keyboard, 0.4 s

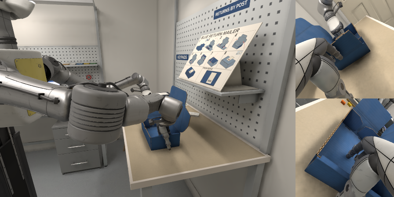R 70 408 654, 10 99 -1, -21 3 98, 66, tips 10 -4 133, 17 109 135, 7 47 80, -11 43 71. L 2 359 938, 14 96 -25, -28 28 92, 73, tips 9 10 133, 15 -111 134, 7 -47 80, -11 -43 71. Base. Camera 425, -1 28 96, 100 2 0

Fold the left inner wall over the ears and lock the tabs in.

R> x14 thumb 0 -1 0 L> z2 index 1 0 0
